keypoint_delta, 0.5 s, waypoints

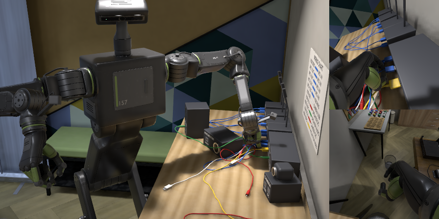R -272 505 841, 55 84 0, -33 22 -92, 8, tips 18 31 106, 18 64 108, 6 44 74, -10 40 66, -21 39 60. L 429 765 1567, 32 95 -1, -7 1 -100, 0, tips 16 -39 105, 19 -54 108, 6 -45 63, -10 -43 56, -22 -42 51. Base. Camera 794, 0 35 94, 100 0 0

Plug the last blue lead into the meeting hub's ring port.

R501500500499501495502499504t500500500i500500500m500500500r500500500l501500499 L510498492502499500502499500t505480487i505521484m500500501r500500500l500500500 B500500500
